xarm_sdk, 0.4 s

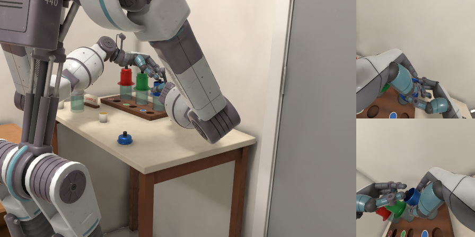R 797 211 112, 33 91 -25, 94 -34 0, 30, tips 22 22 153, 23 89 155, 9 56 79. L 797 229 168, 10 -82 -56, -99 -12 0, 10, tips 22 -36 153, 23 -79 155, 9 -54 93. Base. Camera -803 -813 581, 82 48 -30, 51 -86 4
right.set_servo_cartesian([797.0, 211.0, 112.4, -179.2, -75.4, 69.1])
right.set_gripper_position(214)
right.move_thumb(22.0, 22.1, 153.0)
right.move_index(22.8, 89.4, 154.8)
right.move_middle(8.5, 55.5, 79.1)
left.set_servo_cartesian([797.3, 228.8, 168.3, 179.7, -55.6, -82.8])
left.set_gripper_position(72)
left.move_thumb(21.6, -36.4, 152.8)
left.move_index(23.2, -79.5, 154.6)
left.move_middle(8.7, -54.3, 93.1)
base.move(0.0, 0.0, 0.0)

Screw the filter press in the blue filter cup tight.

right.set_servo_cartesian([797.4, 210.6, 110.4, -179.3, -75.3, 69.1])
right.set_gripper_position(106)
right.move_thumb(20.7, 37.2, 150.4)
right.move_index(23.9, 75.1, 151.5)
right.move_middle(8.6, 54.8, 79.6)
left.set_servo_cartesian([797.9, 223.7, 152.6, 179.6, -55.6, -82.8])
left.set_gripper_position(10)
left.move_thumb(21.8, -42.2, 152.8)
left.move_index(23.9, -72.6, 154.6)
left.move_middle(8.6, -54.2, 93.2)
base.move(0.0, -0.1, 0.0)
